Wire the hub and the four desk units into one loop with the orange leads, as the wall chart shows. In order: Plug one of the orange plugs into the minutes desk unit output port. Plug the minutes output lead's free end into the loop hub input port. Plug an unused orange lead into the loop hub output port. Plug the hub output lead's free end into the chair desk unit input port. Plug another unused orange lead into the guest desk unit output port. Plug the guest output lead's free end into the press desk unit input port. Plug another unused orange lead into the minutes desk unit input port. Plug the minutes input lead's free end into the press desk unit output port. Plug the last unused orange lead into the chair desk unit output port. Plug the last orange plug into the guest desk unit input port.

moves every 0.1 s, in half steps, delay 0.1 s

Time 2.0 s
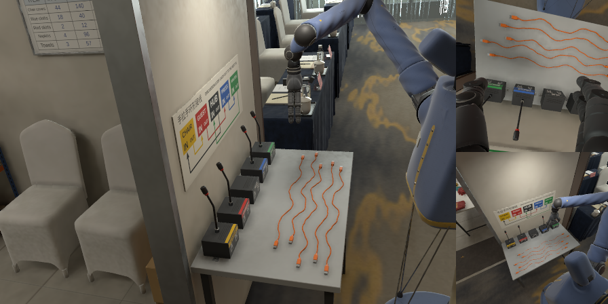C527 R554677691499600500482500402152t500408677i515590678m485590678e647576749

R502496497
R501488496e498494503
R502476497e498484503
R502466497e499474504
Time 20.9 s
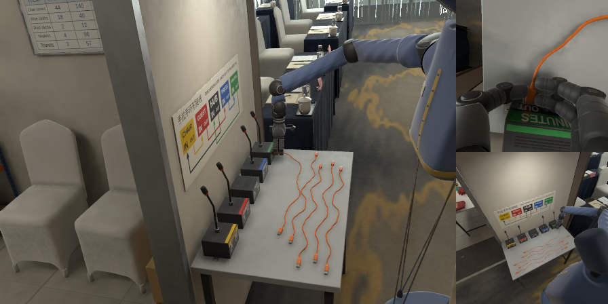C527 R539762757495600501482500402010t500482658i515515660m485516660e642640781

Rt500499500i500501500m500501500
hold
R505486496t500494500i500507500m500507500
R511468495
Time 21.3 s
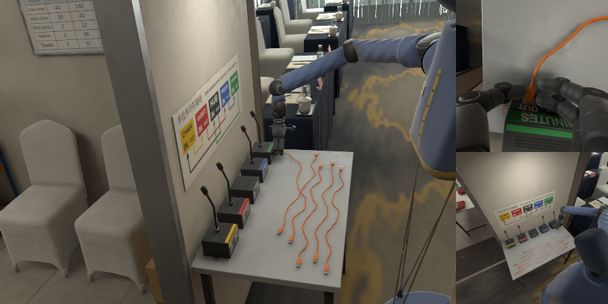C527 R539762757495600501482500402015t500480658i515518660m485518660e642640781

R515460489500494500500
R522464476500482500500
R525472464500472500500e514482508
R527476455500468500500
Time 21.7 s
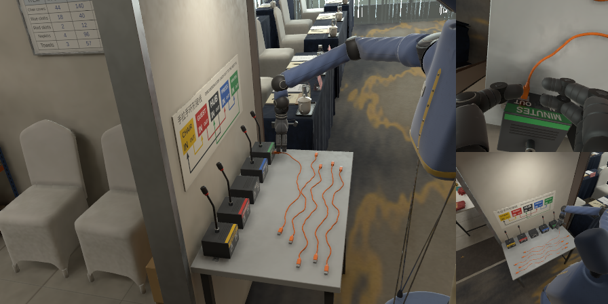C527 R543755754495600500492500400027t500475658i515525660m485524660e645637782

R521478439500466500500
R513486419500466500500
R502490404500468500500
R492496397500472500500
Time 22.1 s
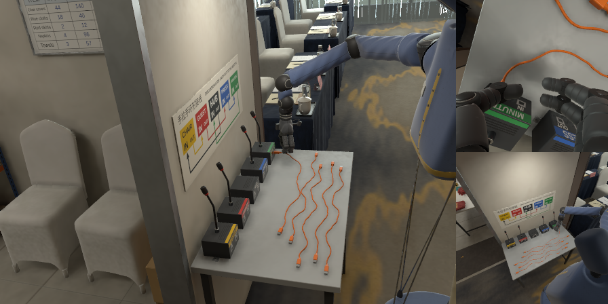C527 R546751738494600499518500402028t500474658i515525660m485525660e645635782

R488498396500476500500
R486500395498476499500e441510473
R488498396498476499500e433492470
R487498393499476502500e431488466
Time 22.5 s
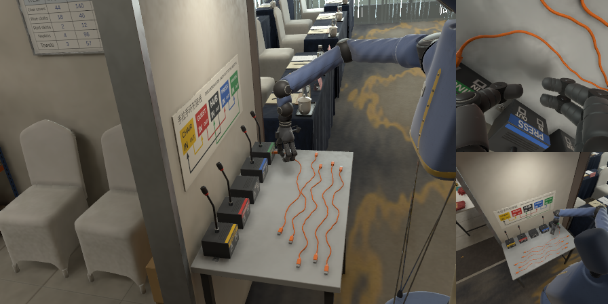C527 R542752715495600498536500407028t500474658i515525660m485525660e633638777

R486498395499476502500e433498463
R486498395500476500500e432512457
R488500396500476500500e429498455
R488500396499478502500e427480454
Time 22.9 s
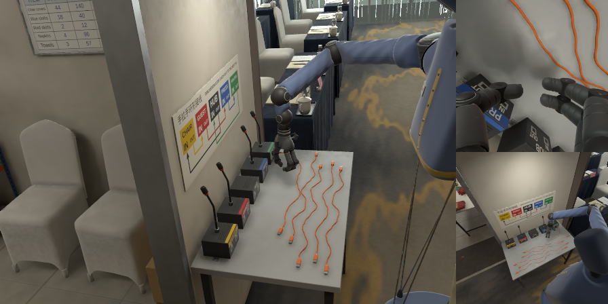C527 R538752692495600497553500415028t500474658i515525660m485525660e617637769

R486496395499478502500e428492446
R487496393498476499500e433504445
R488500396498476499500
R488500396499476502500
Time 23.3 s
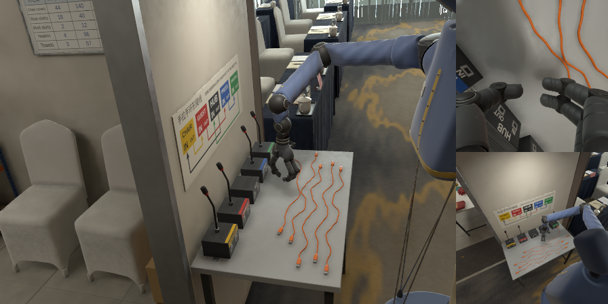C527 R534752669495600496567500426028t500474658i515525660m485525660e600635757

R488500396499476502500
R487498393500476500500e436502431
R486498395500476500500e429474420
R486498395499476502500e435474419
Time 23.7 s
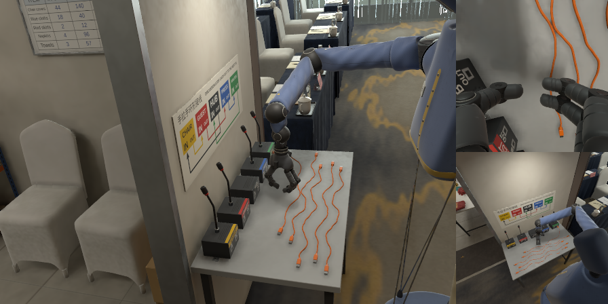C527 R530753646496600495580500440028t500474658i515525660m485525660e585636742

R486498395499476502500e445496422
R488500396500478500500e449504420
R488500396500476500500
R485498396499476502500
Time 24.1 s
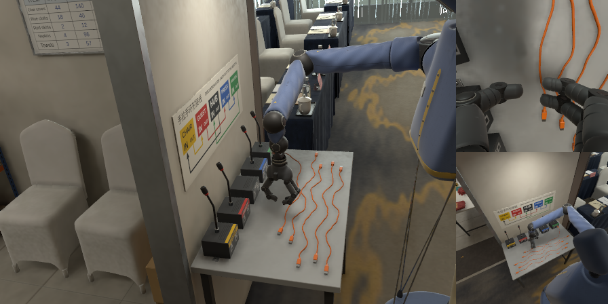C527 R526753623497600494590500455028t500474658i515525660m485525660e570633724

R487498398497478500500
R489500404499480502500
R492500421499482502500
R495498448499488502500e484500457
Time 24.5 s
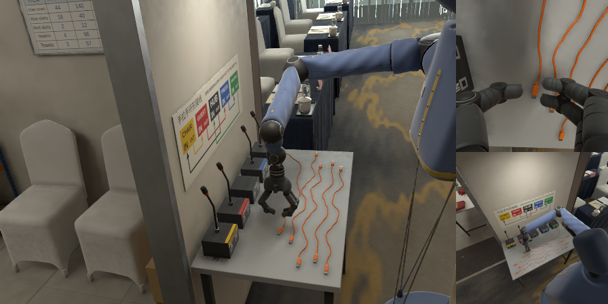C527 R522754602498600493596500471028t500474658i515525660m485525660e561635705

R498496472499494502500
R501496488
hold
R501498498500500500500
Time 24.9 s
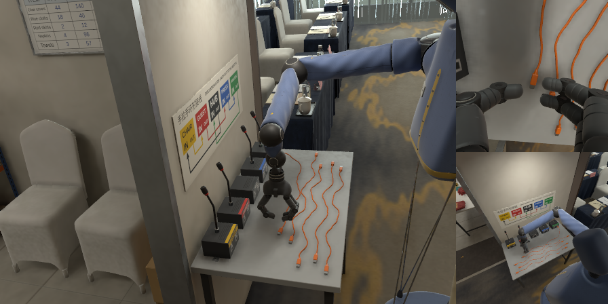C527 R521754597498600492597500475028t500474658i515525660m485525660e558634699

hold
R502506497
R506522499500498500500
R509534501
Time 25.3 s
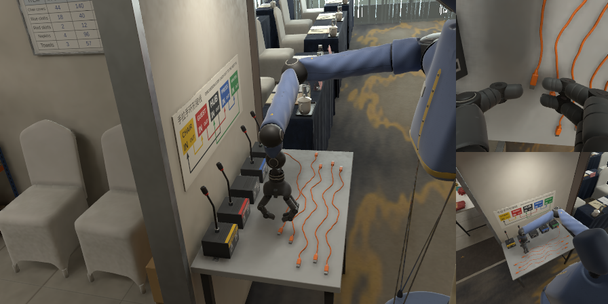C527 R521755596498600492597500476028t500474658i515525660m485525660e558635698

R510542503500498500500
R510540500500498500500
R507534497
R502526497
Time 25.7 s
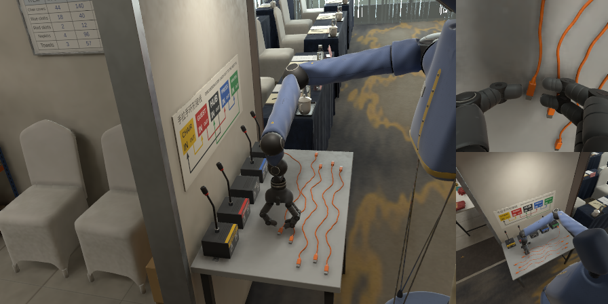C527 R523764597499600492597500477028t500474658i515525660m485525660e559640698

R501518498
R501510498
hold
hold
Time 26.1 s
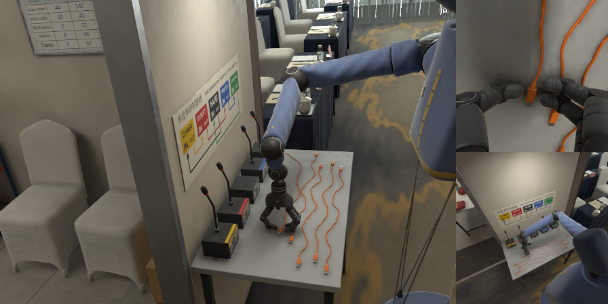C527 R523768597499600492597500477028t500474658i515525660m485525660e559644697

Rt500505500i500496500m500496500
Rt500506500i500495500m500495500
Rm500495500
Rt500503500i500495500m500495500
Ri500495500m500495500
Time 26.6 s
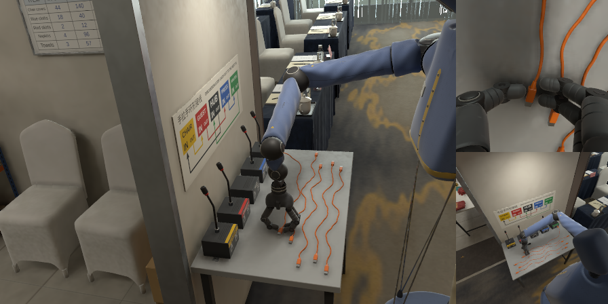C527 R523768597498600492597500477020t500479658i515521660m485521660e559644697

Rt500502500i500495500m500495500
Rt500503500i500495500m500495500
Rt500504500i500495500m500495500
Rt500504500i500495500m500495500
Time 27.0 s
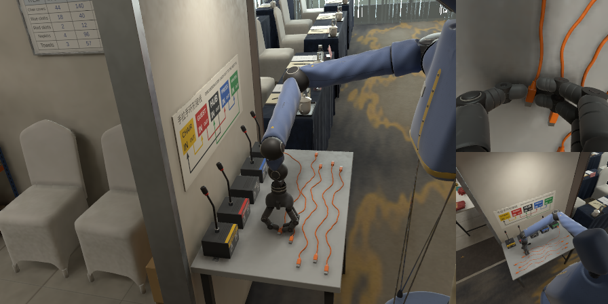C527 R523768597498600492597500477010t500482658i515515660m485515660e559644697

Rt500499500i500495500m500501500
Ri500494500m500501500
Ri500494499
Ri500494499
